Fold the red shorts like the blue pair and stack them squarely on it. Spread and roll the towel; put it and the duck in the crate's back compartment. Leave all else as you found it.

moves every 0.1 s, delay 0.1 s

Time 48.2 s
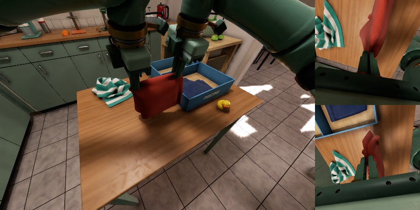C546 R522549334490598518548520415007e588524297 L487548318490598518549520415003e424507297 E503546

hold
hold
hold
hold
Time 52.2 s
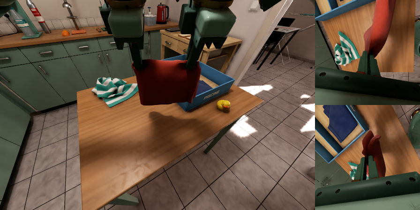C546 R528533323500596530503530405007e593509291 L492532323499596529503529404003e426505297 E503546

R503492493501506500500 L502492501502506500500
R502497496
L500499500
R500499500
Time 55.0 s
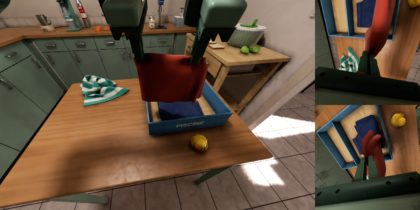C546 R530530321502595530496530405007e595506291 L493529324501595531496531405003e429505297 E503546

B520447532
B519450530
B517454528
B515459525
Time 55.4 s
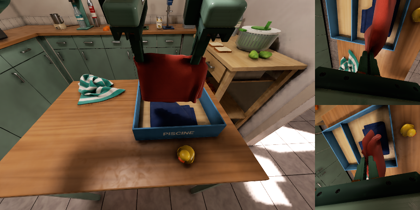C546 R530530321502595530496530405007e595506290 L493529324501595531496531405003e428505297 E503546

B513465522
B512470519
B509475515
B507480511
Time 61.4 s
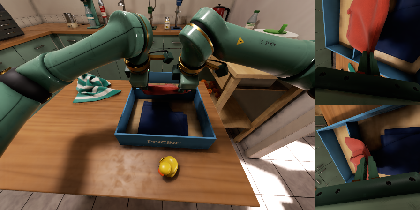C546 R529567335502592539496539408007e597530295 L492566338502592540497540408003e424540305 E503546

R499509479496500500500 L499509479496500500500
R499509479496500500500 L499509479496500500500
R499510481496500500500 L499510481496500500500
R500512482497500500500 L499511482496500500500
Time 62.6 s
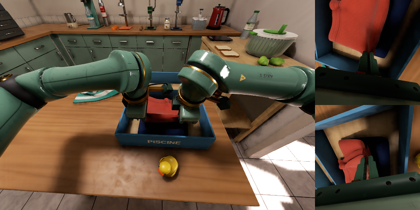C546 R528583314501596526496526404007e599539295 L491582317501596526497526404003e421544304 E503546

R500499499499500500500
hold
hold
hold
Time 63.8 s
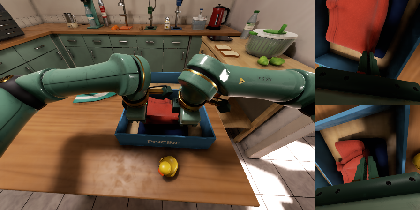C546 R528583313501597525496525403007e599540295 L491582316501597526497526403003e420544303 E503546

R496505487 L496505488
R497506488 L496505489
R498506490 L497505491
R498505492 L497505492
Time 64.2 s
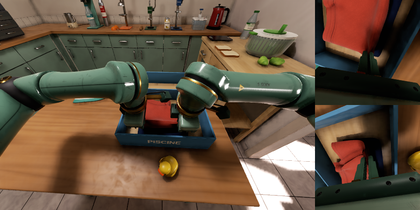C546 R527586309501597526496526403007e598541295 L490585312501597526497526403003e419545303 E503546

R498505493 L498506494
R499506494 L499506495
R500507496 L499506495
R500507496 L499507495
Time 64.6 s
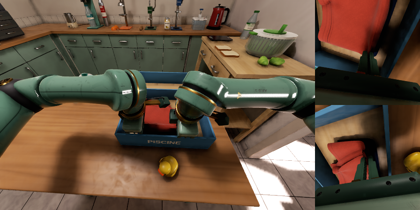C546 R526588306501597526496526403007e598543295 L489588310501597526497526403003e418547303 E503546

R500506497 L499507496
R500506497 L500507497
R500504498
hold
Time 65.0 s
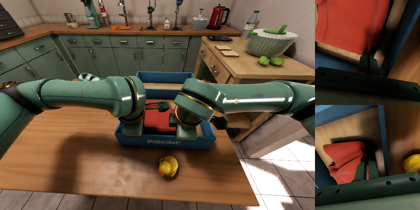C546 R526591305501597526496526403007e598545295 L489590308501597526497526403003e418548303 E503546

R500500500
hold
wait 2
R500499500500500500505 L500500501500500500510
R500498501500500500517 L500499501500500500517
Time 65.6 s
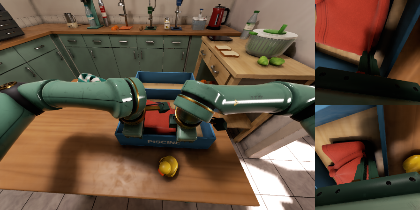C546 R526591305501597526496526403012e598545296 L489590308501597526497526403014e418548302 E503546

L500498501
R500497501 L500496501
R500497500
R500496500 L500496500
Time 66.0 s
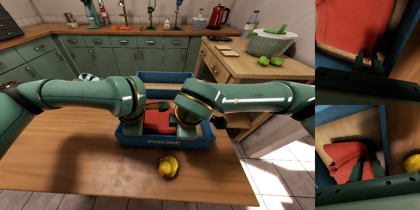C546 R526590306501597526496526403024e598544295 L489590309501597526497526403020e418548302 E503546

R500494499 L500494499
R500491499500500500503 L500492499
R500488499 L500489499e500494501
R500485500 L500485500e500491501
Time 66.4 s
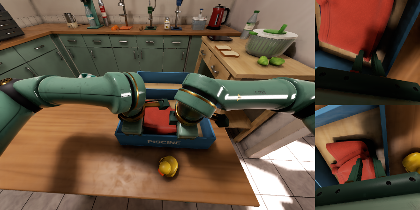C546 R526587306501597525496525403027e597542296 L489586309501597526497526403020e418545303 E503546

R500482500 L500482500e500487501
R500480499 L500481499
R500479499 L500480499
R500479500501500500504 L499480500500501500507
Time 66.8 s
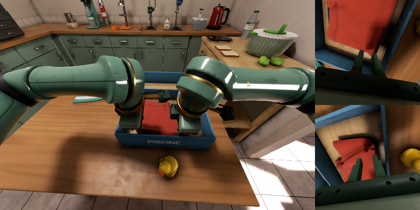C546 R526579306501597526496526403027e597537296 L489579309501597526497526403020e419539303 E503546

R502480501 L498481502
R504481503500500499505 L497481504500500500505
R507481507 L495481507
R510480510500500500505 L493480509500500501506
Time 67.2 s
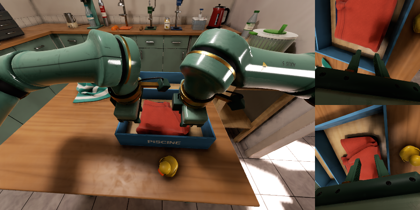C546 R528571307501597526496526403035e598531295 L488570311501597526497526403033e417532302 E503546

R514479513 L491479513
R516478516500500500505 L489479516500500500506e492494496
R518478519 L487479518
R520478521500500500505 L486478520501500500505
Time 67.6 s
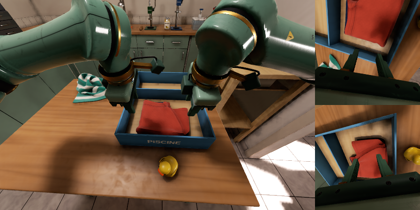C546 R534561314501597525496525403045e604526291 L483561317502597525496525403045e414529300 E503546

R522477521 L485476522
R522477521 L485478521
R514486513 L490486513
R505495505
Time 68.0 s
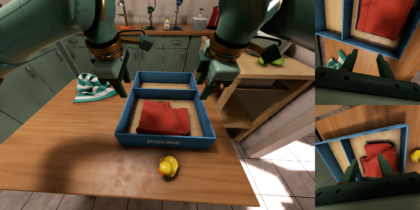C546 R543553322501597525496525403050e608521287 L477553325502597526496526403050e411525298 E503546

L500499500
hold
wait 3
L501500500
hold
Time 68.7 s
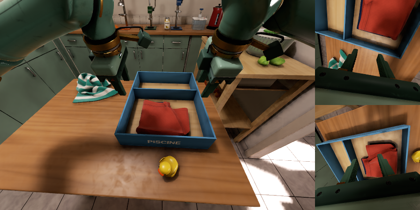C546 R543553322501597526496526403050e608521287 L477553325501596526496526404050e411525298 E503546

hold
hold
B500502500
B500508500
B500517500
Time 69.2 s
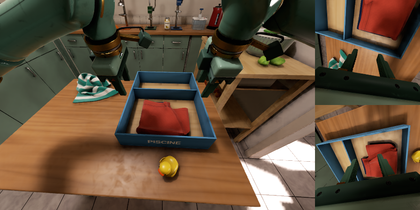C546 R543553322501597526496526403050e607521287 L477553325501597526496526404050e410525298 E503546

B501527500
B501536501
B501544501
B501552500
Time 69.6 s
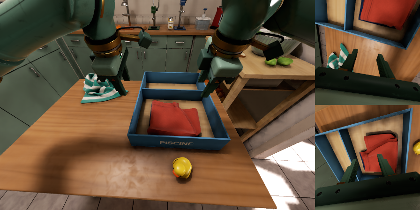C546 R543553322501597525496525403050e608521287 L477553325501597526496526404050e411525298 E503546

B501558500
B501562501
B502565501
B502568501
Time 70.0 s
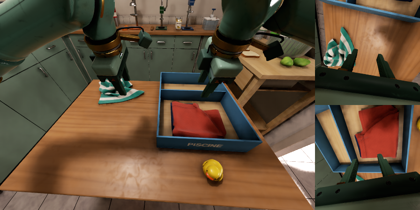C546 R543553322501597526496526403050e608521287 L477553325501596526496526404050e411525298 E503546

B501569501
B501569501
B502567500
B502564500
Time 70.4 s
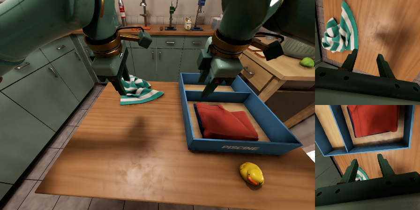C546 R543553322501597526496526403050e608521287 L478553325502596526496526404050e411525298 E503546

B501559501
B501553501
B501546501
B501539500
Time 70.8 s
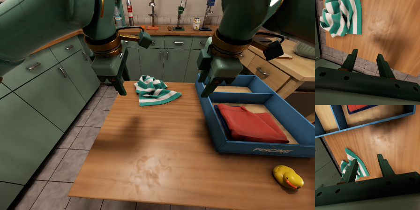C546 R543553322501597526496526403050e608521287 L478553325502596526496526404050e411525298 E503546

B500530500
B500520501
B500511501
hold
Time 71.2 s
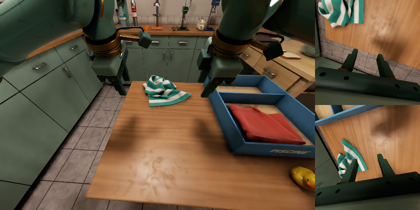C546 R543553322501597526496526403050e608521287 L478553325502596526496526404050e411525298 E503546

hold
hold
hold
R500500502500499500500 L501501501
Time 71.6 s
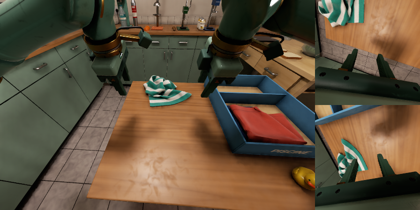C546 R543553322501597526496526403050e608521287 L478553325501596526496526404050e411525298 E503546

R501505518500495499500 L510506509499499500500
R502510534500491497497 L518512518497497500497
R503514542500488497500 L521517523496497499500
R503514541500487497500 L521518523497497499500
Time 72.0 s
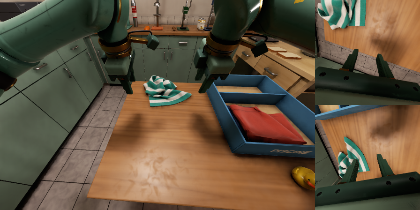C546 R543557334501597525508524403047e605522289 L483558332501597522499522403047e418529302 E503546

R502515537500487497500 L520518520497497499500
R502516534501488497500 L519518518497497499500
R502517532501488497500 L517519517497497499500
R502517530501487497497 L515519516497496499497
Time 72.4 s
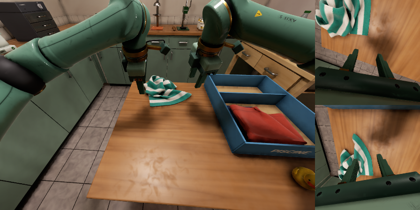C546 R545564349501597524526523406047e600525293 L491566340501598517504517402047e428534305 E503546

R501518526501487497500 L514520514497496499497e520519505
R501518522500488497500 L513520513498497499500
R501519519500489497500 L511521511498497499500
R500520517500490498500 L509521510498497499500
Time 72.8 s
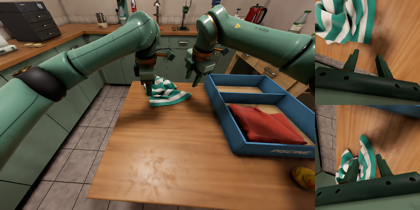C546 R545572359501597523544520412044e595529295 L496574346501599513509513401044e435541307 E503546

R500522515499491498500 L509522509498497500500
R500523513499491498500 L508523509498497500500
R501524511499490498500 L507524507498497499500
R501523507499491498500 L505522505499497499500
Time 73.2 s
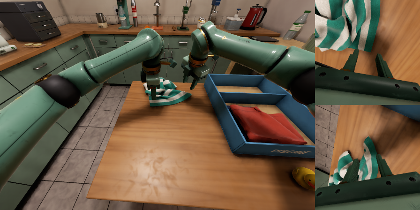C546 R546582365501598521556517419044e591534298 L499584350501600509514509401044e441547307 E503546

R500514504500495499500 L503514503
L501504501500499500500
hold
R500499499500500500500
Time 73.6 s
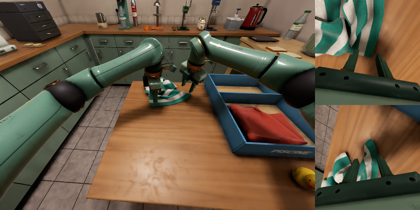C546 R546585366501598521560516421044e590536298 L500588351501600509515508402044e442550307 E503546

hold
hold
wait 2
L499499499
R499498499
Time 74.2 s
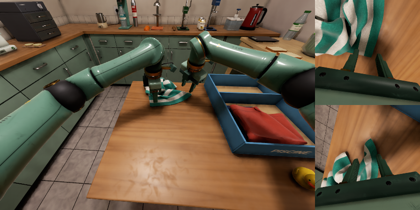C546 R546586366501598521560516421044e590536298 L500588351501600509516508402044e442550307 E503546

hold
hold
hold
R504506503499498500500 L499505499499501500500
R508513507497497500500 L497511500
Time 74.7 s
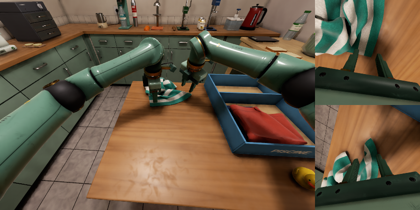C546 R545585366501598521560516422044e590536298 L500588351501600509515508402044e442550307 E503546

R509517508496496500500 L497514500499501500500
R508516507496496499500 L497513500498500500500
R506513505496496499500 L498510499498500500500
R504511503497496500500 L499509499499501500500
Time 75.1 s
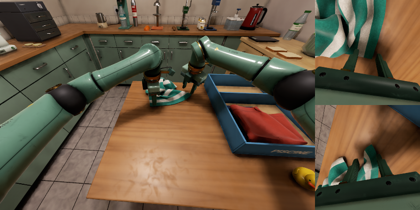C546 R549592369501599515564511424044e586539299 L499594351501600506515506401044e441553306 E503546

R502511501 L500508499
R501510500 L500507500
R500509499500500499500 L500506499
R500508499 L500505499
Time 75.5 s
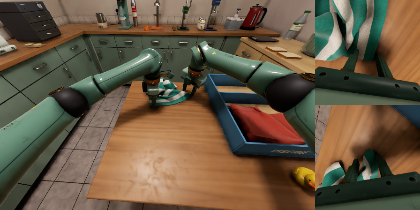C546 R550597370500599512567509426044e585541300 L499597351501600505514505401044e441556306 E503546

R499507500500500500500 L500504499
R500506500 L500503499
hold
hold
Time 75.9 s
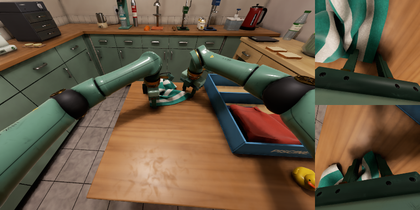C546 R550600370501599512567509426044e585542300 L499599351501600506514505401044e442557306 E503546

L500500500
hold
hold
L500500500
R500502499500500500495 L500500500500500500495
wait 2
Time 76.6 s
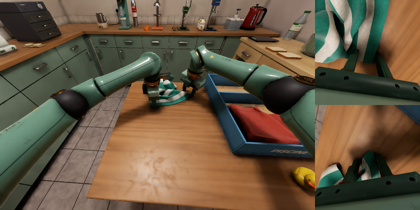C546 R550600370501599512567508426039e584542300 L499599351501600506514506401039e441557306 E503546

hold
R499502500500500500495 L500500500499500500495
hold
hold
